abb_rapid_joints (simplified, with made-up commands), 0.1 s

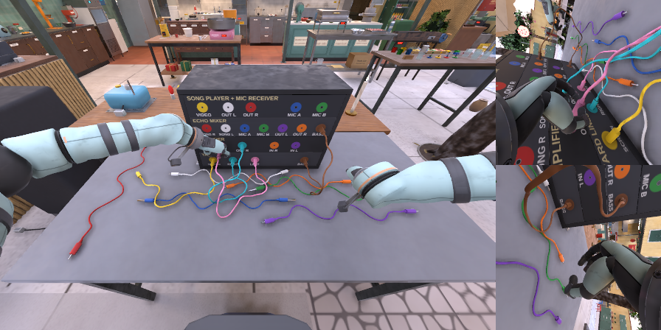R joints 115 81 -122 133 64 -90 106, 478 -332 118, 7 -53 -85, 100 4 6, 14, tips 14 21 90, 14 58 91, 5 37 62. L joints 91 58 -82 89 118 -38 -47, 613 98 122, 44 -5 -90, 0 100 -5, 3, tips 14 -27 90, 17 -48 92, 6 -38 52. Torso joints 198. Base. Head 0 35. Camera 177 0 520, 70 0 -71, 0 -100 0
T_ROB_R: MoveAbsJ [115.5,81.0,-122.4,133.0,64.0,-90.1,105.7], v10, fine, tool0;
T_ROB_R: g_MoveTo 13.9;
T_ROB_R: Set_thumb [14.3,20.7,90.3];
T_ROB_R: Set_index [14.2,57.7,91.4];
T_ROB_R: Set_middle [5.5,36.7,62.4];
T_ROB_L: MoveAbsJ [90.6,58.0,-82.1,89.2,118.4,-38.3,-47.4], v10, fine, tool0;
T_ROB_L: g_MoveTo 3.3;
T_ROB_L: Set_thumb [14.1,-27.3,90.4];
T_ROB_L: Set_index [16.6,-48.0,91.7];
T_ROB_L: Set_middle [5.7,-38.5,52.2];
Set_torso [198.5];
Set_base [0.0,0.0,0.0];
Set_head [0.0,34.9];

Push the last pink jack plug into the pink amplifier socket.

T_ROB_R: g_MoveTo 14.1;
T_ROB_R: Set_thumb [14.2,20.7,90.2];
T_ROB_R: Set_index [14.3,58.4,91.6];
T_ROB_R: Set_middle [5.5,36.5,62.3];
T_ROB_L: MoveAbsJ [90.4,58.0,-81.7,88.7,119.0,-38.8,-48.0], v20, fine, tool0;
T_ROB_L: g_MoveTo 0.4;
T_ROB_L: Set_thumb [15.4,-36.3,86.5];
T_ROB_L: Set_index [17.4,-39.0,86.5];
Set_head [-0.1,34.9];
